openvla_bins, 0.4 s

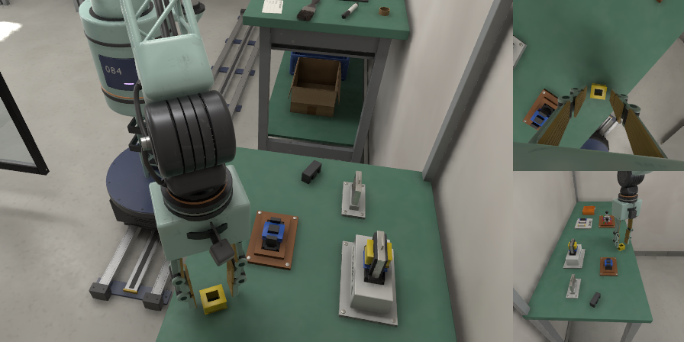R -77 199 686, -1 71 70, -95 22 -23, 61. Camera 676, 1 -71 -70

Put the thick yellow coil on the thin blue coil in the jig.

128 138 138 128 128 128 89
